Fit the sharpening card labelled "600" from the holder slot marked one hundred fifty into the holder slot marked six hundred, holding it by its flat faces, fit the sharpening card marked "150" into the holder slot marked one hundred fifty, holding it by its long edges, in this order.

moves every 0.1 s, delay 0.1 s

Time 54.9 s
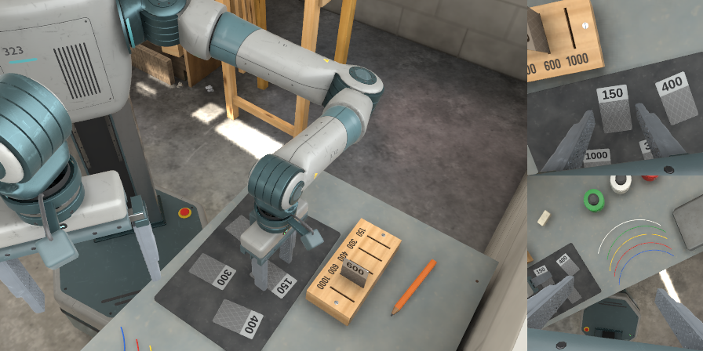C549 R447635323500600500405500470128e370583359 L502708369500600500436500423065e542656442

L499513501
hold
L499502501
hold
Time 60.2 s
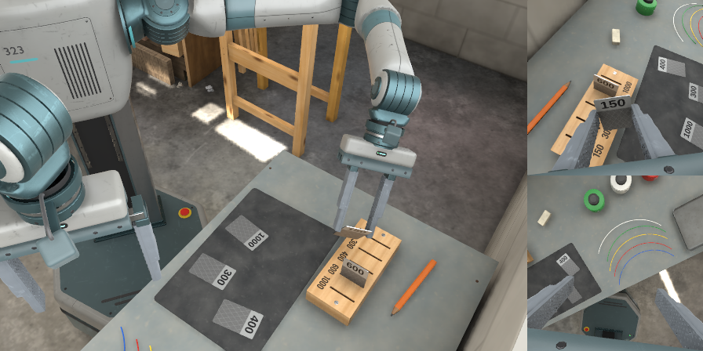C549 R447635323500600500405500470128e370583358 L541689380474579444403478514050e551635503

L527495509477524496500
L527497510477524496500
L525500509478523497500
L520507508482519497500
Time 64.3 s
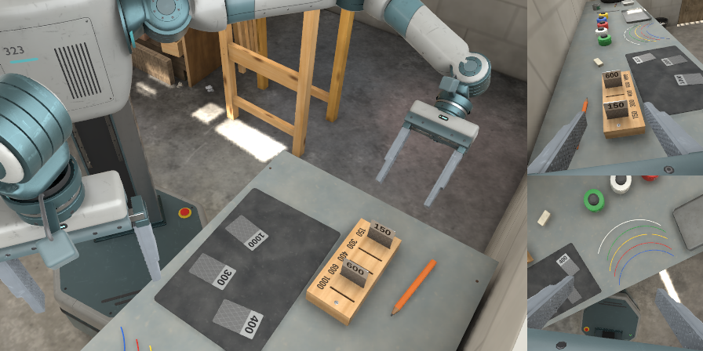C549 R447635323500600500405500470128e370583358 L565681397449555433420500561090e549630510

hold
hold
hold
hold
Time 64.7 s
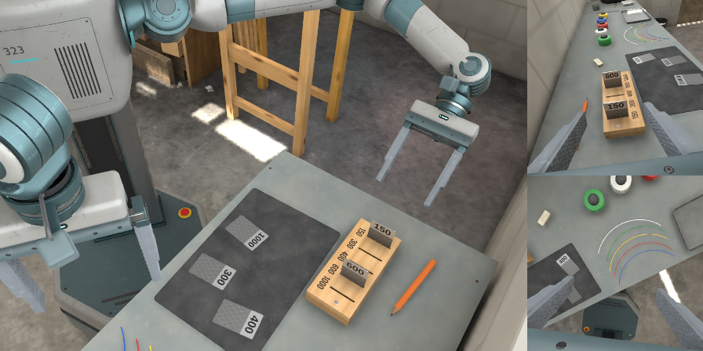C549 R447635323500600500405500470128e370583358 L565681397449554433420500561090e549630510

hold
hold
hold
hold
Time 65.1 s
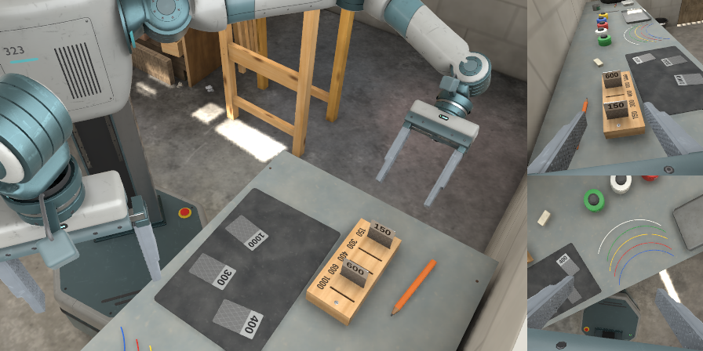C549 R447635323500600500405500470128e370583358 L565681397449554433420500561090e549630510

done
